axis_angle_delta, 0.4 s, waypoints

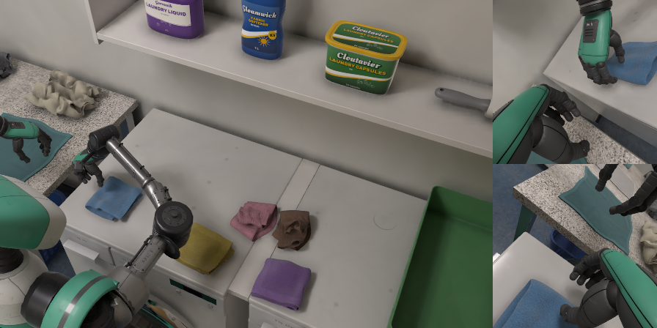R 491 141 919, 0 -12 -99, -1 99 -12, 39, tips 15 20 124, 21 74 125, 4 74 125, -13 75 121, -27 77 109. L 452 300 996, 1 0 -100, -86 50 -1, 38, tips 15 -20 125, 21 -73 125, 4 -73 125, -13 -73 122, -27 -75 110. Base. Camera -224 -719 2066, 62 30 -72, 44 -90 0

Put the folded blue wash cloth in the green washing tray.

right position: 0.2 -1.0 -4.0; rotation: -1.00 0.01 -0.02 7.0; gripper: 4.0; thumb: 0.0 -0.1 0.0; index: 0.0 0.1 0.0; middle: 0.0 0.0 0.0; ring: 0.0 0.1 0.1; little: 0.0 0.0 0.0
left position: 0.0 0.0 0.0; gripper: 3.8; thumb: 0.0 0.1 0.0; index: 0.0 0.0 0.0; middle: 0.0 0.0 0.0; ring: 0.0 0.0 0.0; little: 0.0 0.0 0.0
base: 0.0 0.0 0.0
